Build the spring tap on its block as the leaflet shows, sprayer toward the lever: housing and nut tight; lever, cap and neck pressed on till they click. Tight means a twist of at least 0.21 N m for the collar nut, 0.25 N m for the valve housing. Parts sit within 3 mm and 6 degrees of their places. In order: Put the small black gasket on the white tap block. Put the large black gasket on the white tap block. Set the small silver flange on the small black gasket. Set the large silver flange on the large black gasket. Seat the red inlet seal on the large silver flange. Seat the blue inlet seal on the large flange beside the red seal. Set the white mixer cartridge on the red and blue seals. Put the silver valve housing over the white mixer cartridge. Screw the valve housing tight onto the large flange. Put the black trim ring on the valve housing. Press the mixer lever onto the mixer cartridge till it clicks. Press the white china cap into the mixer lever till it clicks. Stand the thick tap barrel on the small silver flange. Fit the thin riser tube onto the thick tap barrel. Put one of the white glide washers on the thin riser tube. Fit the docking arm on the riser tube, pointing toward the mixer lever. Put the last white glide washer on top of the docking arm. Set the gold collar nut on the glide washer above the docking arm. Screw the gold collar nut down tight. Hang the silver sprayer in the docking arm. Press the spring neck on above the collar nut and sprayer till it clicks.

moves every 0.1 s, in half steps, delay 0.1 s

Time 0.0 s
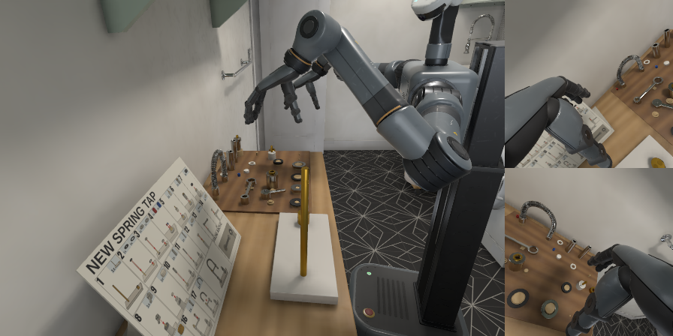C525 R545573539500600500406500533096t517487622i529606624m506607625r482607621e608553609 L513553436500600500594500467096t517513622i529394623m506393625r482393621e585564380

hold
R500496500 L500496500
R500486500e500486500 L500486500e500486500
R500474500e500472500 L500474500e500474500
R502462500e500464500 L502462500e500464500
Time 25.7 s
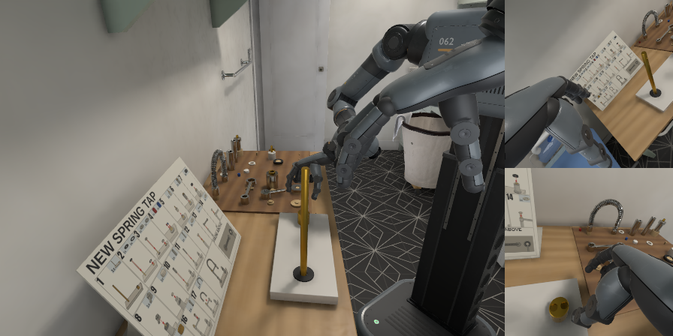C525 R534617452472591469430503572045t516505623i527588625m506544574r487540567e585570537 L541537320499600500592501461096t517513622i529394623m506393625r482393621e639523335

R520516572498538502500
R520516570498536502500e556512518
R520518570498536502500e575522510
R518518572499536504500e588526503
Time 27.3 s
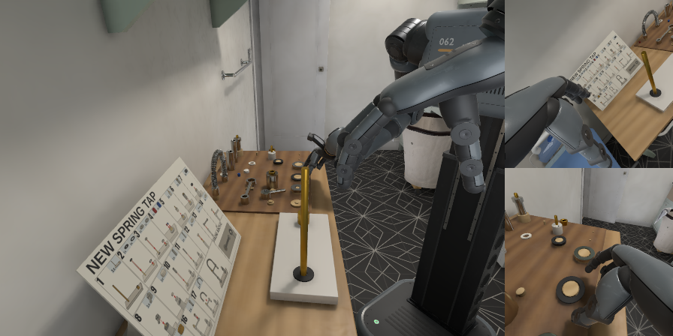C525 R548631513451587510528504596045t516505623i527588625m506544574r487540567e642580526 L541537320499600500592501461096t517513622i529394623m506393625r482393621e639523335

hold
R500498500500500500500
hold
hold
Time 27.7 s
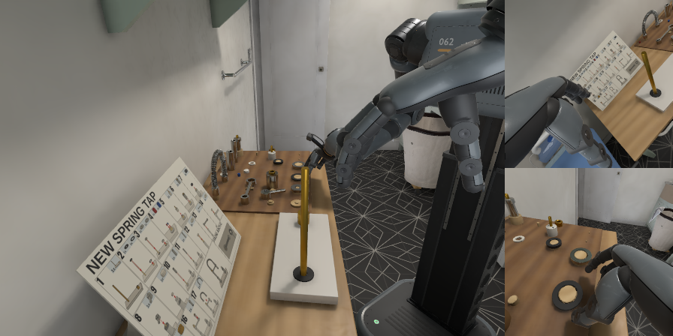C525 R548631514452587511529504596045t516505623i527588625m506544574r487540567e642580526 L541537320499600500592501461096t517513622i529394623m506393625r482393621e639523335

hold
R482516499
R467530500
R466534503
R470528504
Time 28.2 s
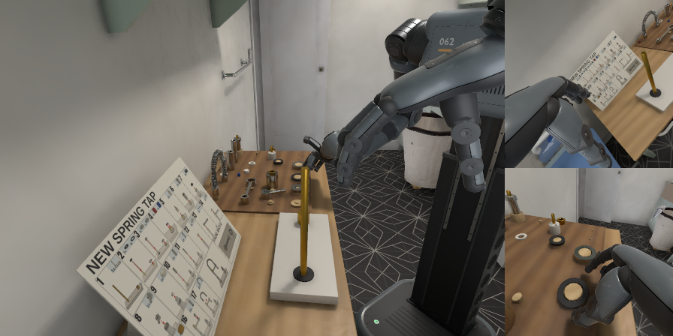C525 R544635514452587511529504596045t516505623i527588625m506544574r487540567e637582524 L541537320499600500592501461096t517513622i529394623m506393625r482393621e639523335

R484516503
hold
R500504500
Rt500503500i500497500
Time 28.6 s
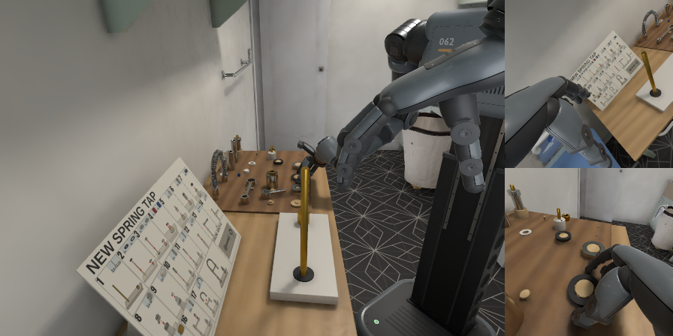C525 R541638514451587511529504596045t517504623i527588625m506544574r487540567e635583523 L541537320499600500592501461096t517513622i529394623m506393625r482393621e639523335

Rt500505500i500494500
hold
Ri499495500
Rt500504500i500495500
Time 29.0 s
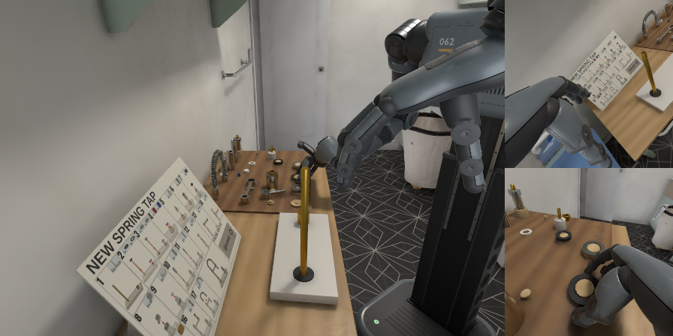C525 R541638514451587511528504596041t517506623i527582625m506544574r487540567e635583523 L541537320499600500592501461096t517513622i529394623m506393625r482393621e639523335

Rt500505500i500495500
Ri500501500
Ri500501500
Rt500505500
Rt500505500
Rt500505500
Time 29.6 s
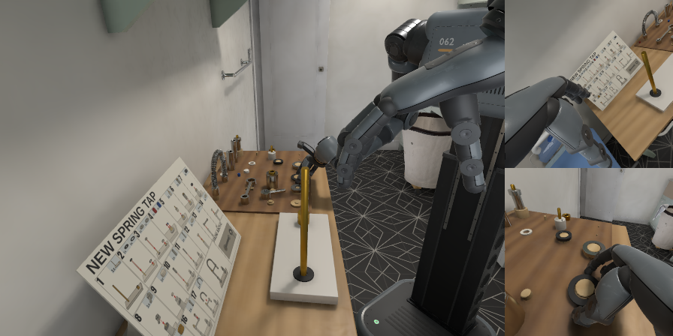C525 R541638514451587511529504596040t517507623i527582625m506544574r487540567e635583523 L541537320499600500592501461096t517513622i529394623m506393625r482393621e639523335

Rt500505500
hold
Rt500505500
Rt500503500i500497500
Rt500508500i500493499m500500498r500500498
Rt500513500i499488499m500500497r500500497
Rt500515500i499487499
Rt500514499i499487498m500500497r500500497
Rt500514499i499487498m500500497r500500497
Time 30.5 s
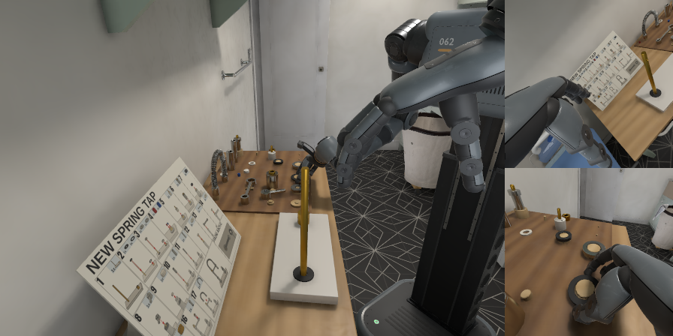C525 R540638514451587511529505596035t518510624i526579625m506544571r487540564e635583523 L541537320499600500592501461096t517513622i529394623m506393625r482393621e639523335

Rm500500497
Rm500500497r500500497
Rm500500497
hold
Rm500500497r500501497
hold
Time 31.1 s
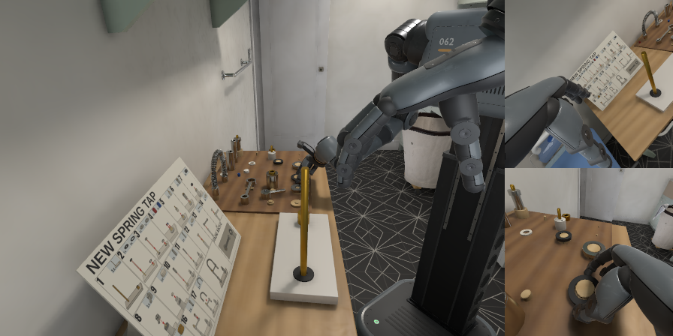C525 R540638514451587511529505596034t518511624i526579625m506544567r487540560e635583523 L541537320499600500592501461096t517513622i529394623m506393625r482393621e639523335

hold
R501484496502498498500m500501498r500501499
R500466490502494498500e502494512
R497460474500482500500e507492513
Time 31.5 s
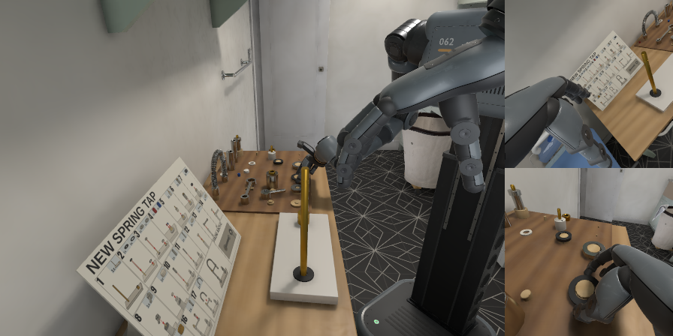C525 R540636513452587510527504596034t516511624i526579625m506544564r487542557e635583524 L540537320499600500592501461096t517513622i529394623m506393625r482393621e639523335

R496464460500472502500e515494505
R493464454500466502500e517494503
R493468452500464500500
R493476451500466500500
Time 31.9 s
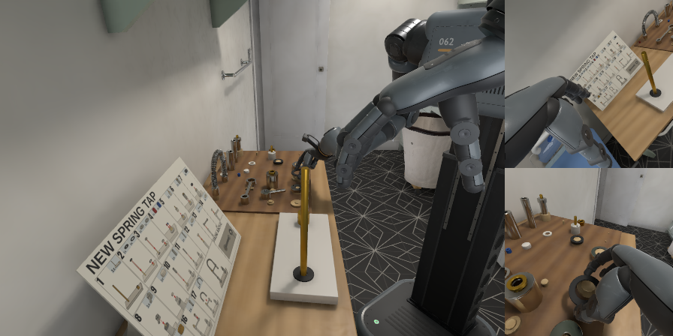C525 R539627504450587499506504600034t516511623i526579625m506545563r487542557e638581526 L541537320499600500592501461096t517513622i529394623m506393625r482393621e639523335

R493482451500466500500
R492488449500464500500
R494494446500464500500t503513499r500501499
R494498446498464500500e484492523
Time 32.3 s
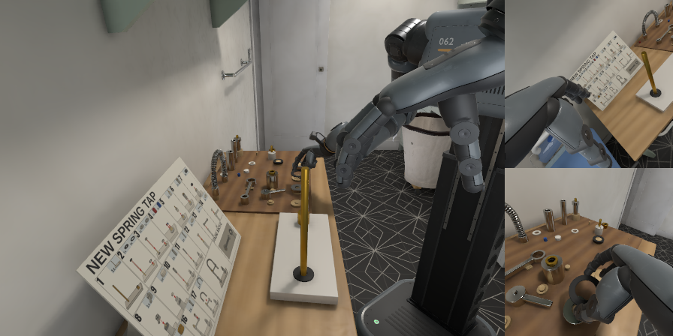C525 R537624493452587486479504598034t516511623i526579625m506545563r487542557e636580530 L540537320499600500592501461096t517513622i529394623m506393625r482393621e639523335

R494498446498464500500e481492526
R494498446500464500500
R492498447500464500500
R492498447500464500500
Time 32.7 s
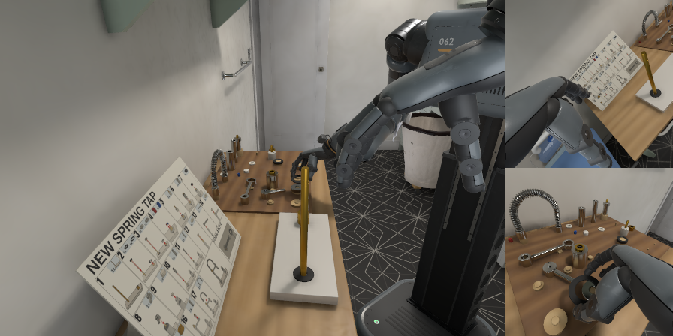C525 R536623480458587474454504588034t517511624i526579625m506545563r486543556e631579534 L540537320499600500592501461096t517513622i529394623m506393625r482393621e639523335

R494498446500464500500
R494498446498464500500
R492498447498466500500e466496515
R492498447500466500500e460496514
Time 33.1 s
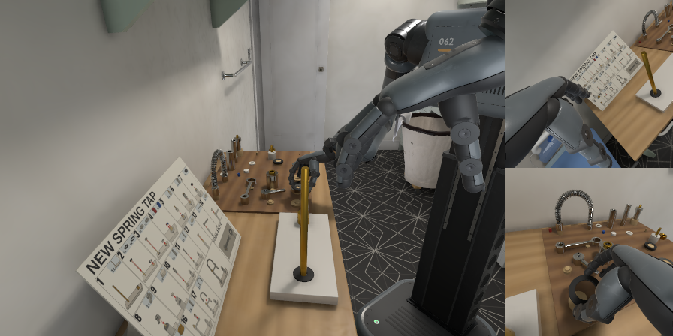C525 R535623468466586463431504573034t517511624i526579625m506545563r486543556e625578537 L541537320499600500592501461096t517513622i529394623m506393625r482393621e639523335

R492498447500464500500
R492498447500464498500
R491496445500464500500
R491496445500466500500
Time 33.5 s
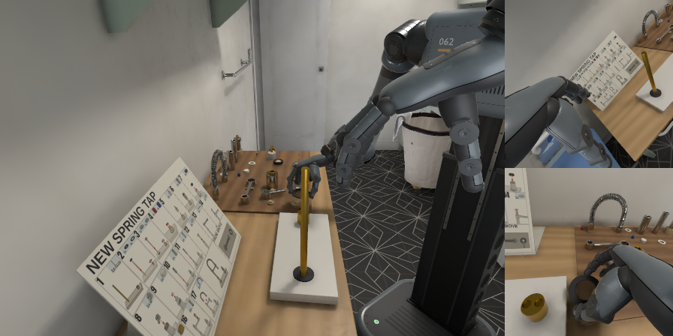C525 R533623455478587456414504551034t517511624i526579625m506545563r486543556e616578538 L540537320499600500592501461096t517513622i529394623m506393625r482393621e639523335

R494498446500466500500
R492498449500466500500e450494504
R493498451500468498500
R494506460500474498500t503513499
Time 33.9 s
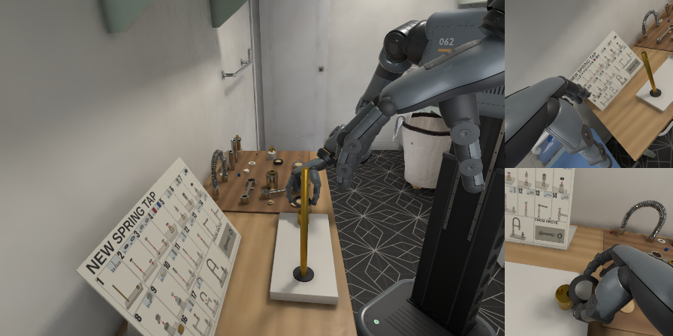C525 R532622443490587452404504527034t517511624i526579625m506545563r486543556e606577538 L541537320499600500592501461096t517513622i529394623m506393625r482393621e639523335

R495512476500484500500
R498508490498492500500
hold
hold
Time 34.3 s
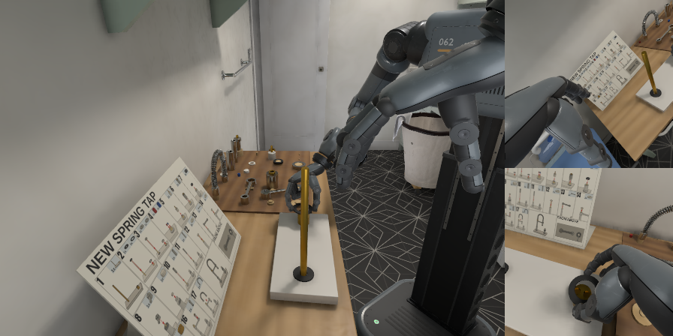C525 R532624438495587450401504516034t518511624i526579625m506545563r486543556e603577537 L540537320499600500592501461096t517513622i529394623m506393625r482393621e639523335

hold
R501502496
R502504491
R503504493
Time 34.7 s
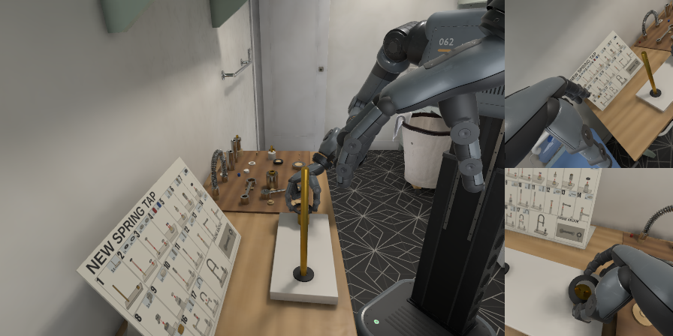C525 R532624438495587450401504516034t518511624i526579625m506545563r486543556e603578537 L540537320499600500592501461096t517513622i529394623m506393625r482393621e639523335

hold
hold
hold
R500508500
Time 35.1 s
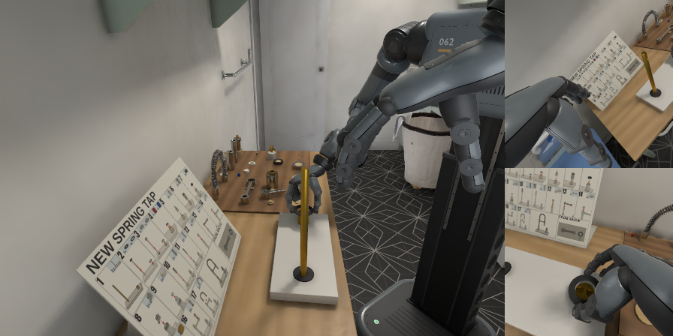C525 R532625437495587450401504517034t518511624i526579625m506545563r486543556e603578536 L540537320499600500592501461096t517513622i529394623m506393625r482393621e639523335

R500518500
R500528500
R500536500
R500532500
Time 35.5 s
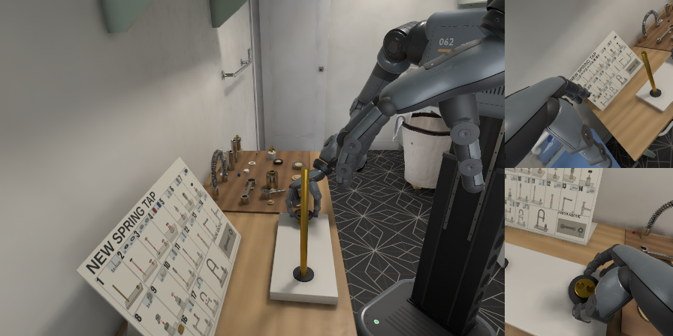C525 R532631437495587450401504517034t518511624i526579625m506545563r486543556e604579535 L540537320499600500592501461096t517513622i529394623m506393625r482393621e639523335

R500522500t501510499i499490499e499500496
R500512500t501503500i500497500
Rt500499500i500501500
Ri500501500
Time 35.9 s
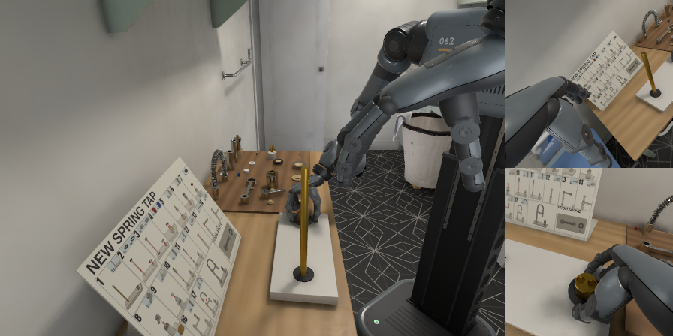C525 R532633437495586450401504516036t519510624i527580625m506545563r486543556e604579535 L541537320499600500592501461096t517513622i529394623m506393625r482393621e639523335

Rt499498500i500502500
Rt499497500i500502500
Rt499494500i501507500m500500502r500499502
Rt498490500i501509500m500500506r500499505
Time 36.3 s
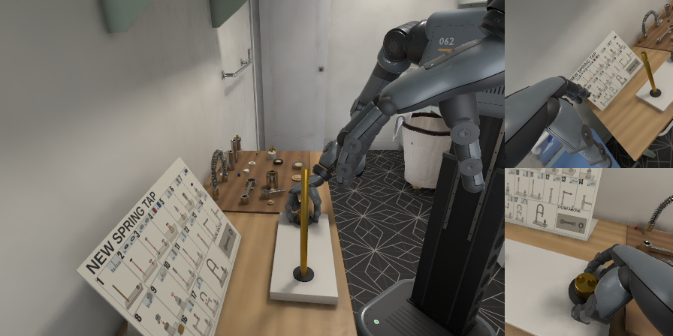C525 R532633437496586450401504516039t519509624i527583625m506545563r486543556e604579535 L541537320499600500592501461096t517513622i529394623m506393625r482393621e639523335

Rt498489500m500498507
Rt497490499m500499508r500499505
Rt497492499r500499505
Rt497495499m500501504r500499505
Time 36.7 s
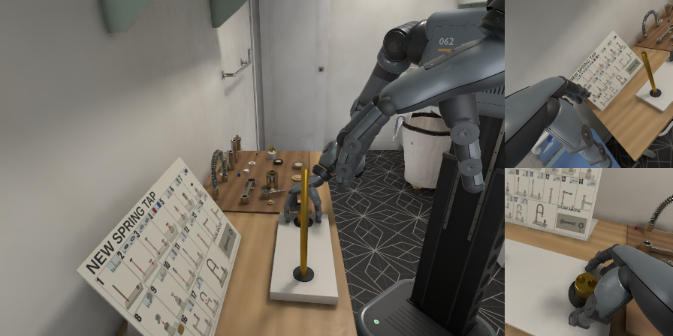C525 R532633437496586450401504516052t518499623i527590625m506543572r487541563e604579534 L541537320499600500592501461096t517513622i529394623m506393625r482393621e639523335

Rr500499504
Rt497499500m500500502
Rt497500500
Rt497501500
Rt497502500
Rt498503500
Rt498503500
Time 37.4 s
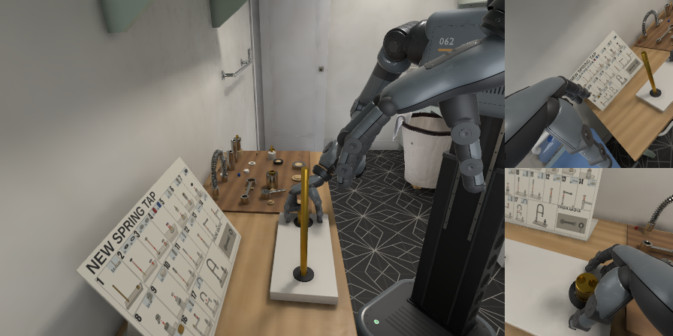C525 R532633437496586450401505517053t517498623i527590625m506544575r487540567e604579534 L541537320499600500592501461096t517513622i529394623m506393625r482393621e639523335

R503500504t498504500
R503488516t498504500
R501474528500504502500t499504500i499497500
R506470540502514500500t501506500i499496500
R510478551504526499500t502504500
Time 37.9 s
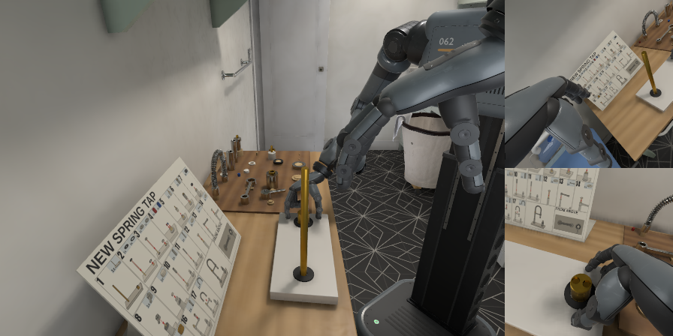C525 R532630441494587451402504519048t515502623i527589625m506544575r487540567e607577538 L540537320499600500592501461096t517513622i529394623m506393625r482393621e639523335

R514490550504532499500t502508500i500492500m500500498r500500498e540502505
R513498546506534499500t501501500i500498500m500501500r500500501
R511502547506534499500i500501500r500500501
R511500547506534499500t500498500m500500501r500500501
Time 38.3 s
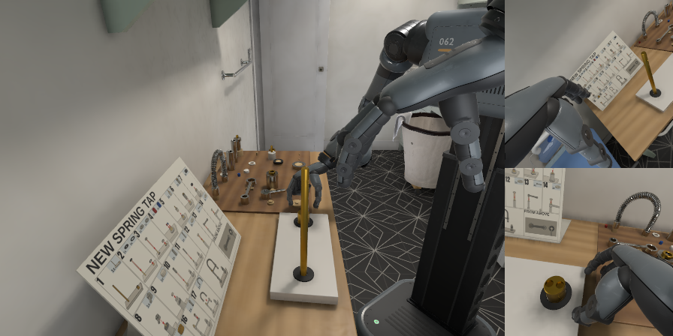C525 R535628453484588456410504542040t517508623i527583625m506544574r487540566e616578538 L541537320499600500592501461096t517513622i529394623m506393625r482393621e639523335

R511500547506536499500
R511502547506536497500
R511502545506534497500e524506487
R511500545506534497500e520504488
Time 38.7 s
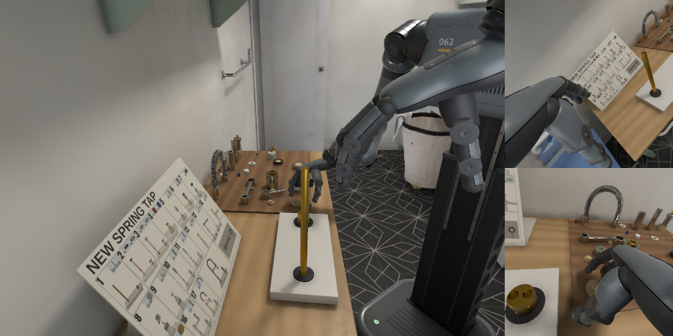C525 R537628463475590465424504565043t517506623i527586625m506544575r487540567e623580535 L541537320499600500592501461096t517513622i529394623m506393625r482393621e639523335

R511500547504536497500e521506484
R511502547504536497500
R511502547505534495500
R509500545505534495500
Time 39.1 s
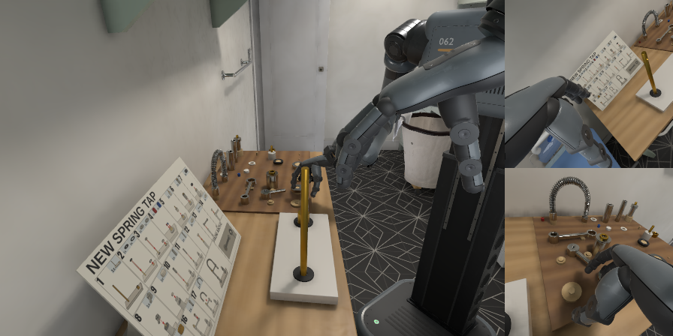C525 R539628474469592476444503583043t517506623i527586625m506544575r487540567e629581531 L540537320499600500592501461096t517513622i529394623m506393625r482393621e639523335

R509500545503536495500
R509500545503534495500
R511500545503532495500
R510500543503532495500e505506483
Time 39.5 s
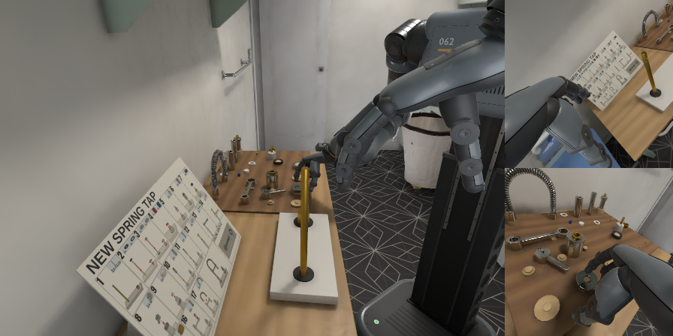C525 R541628485468594486468503595043t517506623i527586625m506544575r487540567e632583526 L540537320499600500592501461096t517513622i529394623m506393625r482393621e639523335

R507500535501526496500
R505500524501518496500
R502500512502510498500
hold
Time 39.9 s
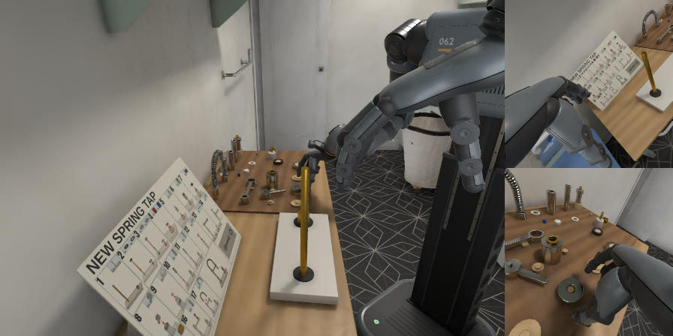C525 R542628492469595493485502599043t517506623i527586625m506544575r487540567e633583524 L540537320499600500592501461096t517513622i529394623m506393625r482393621e639523335

R500500500
hold
R498502500
R487518498
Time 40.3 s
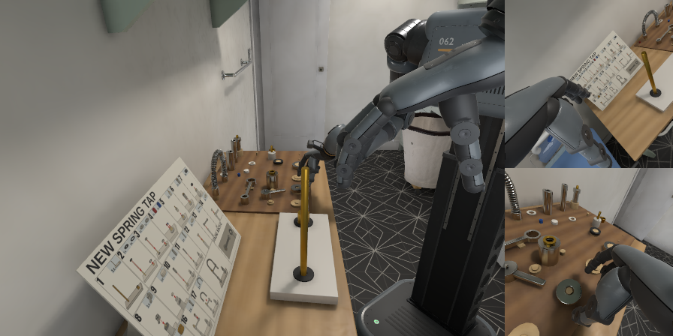C525 R542628492469595493485502599043t517506623i527586625m506544575r487540567e633583524 L541537320499600500592501461096t517513622i529394623m506393625r482393621e639523335

R475534497
R473538497
R479532496
R489520498
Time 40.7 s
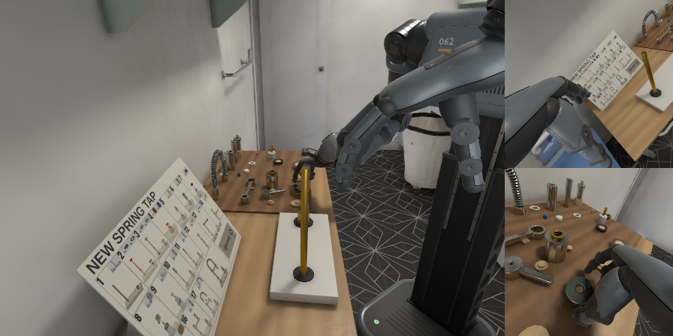C525 R537636491469595493485502599043t517506623i527586625m506544575r487540567e628585522 L540537320499600500592501461096t517513622i529394623m506393625r482393621e639523335

hold
hold
Rt500503500i500497500
Rt500505500i499495500
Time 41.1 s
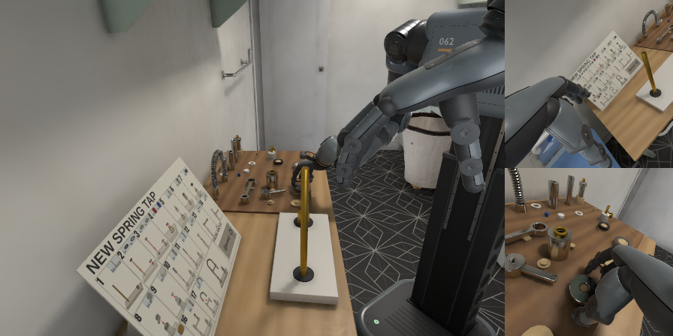C525 R537637491469595493485502599042t517506623i527586625m506544575r487540567e628585521 L541537320499600500592501461096t517513622i529394623m506393625r482393621e639523335

hold
Rt500504500i500495500
R500500500t500503500i500495500
Rt500503500i500495500
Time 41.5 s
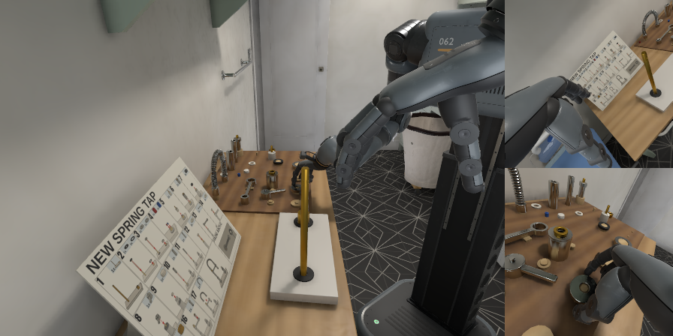C525 R537637491469595493485502599034t517512623i526579625m506544575r487540567e628585521 L540537320499600500592501461096t517513622i529394623m506393625r482393621e639523335

Rt500503500i500495500
Rt500503500i500495500
Rt500504500i500501500
Rt500506500i499494499m500500499r500500499
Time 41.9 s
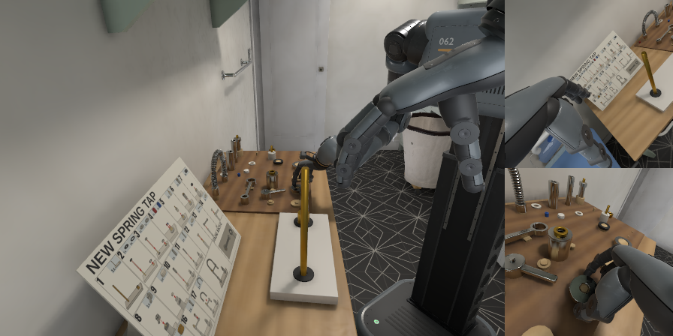C525 R537637491469595493485502599030t517513623i526576625m506544575r487540567e628585521 L540537320499600500592501461096t517513622i529394623m506393625r482393621e639523335

Rt501513499i499487498m500500497r500500497
Rt501519497i498479495
Rm500500497r500500497
Rt502521496i498480495m500500497r500500497
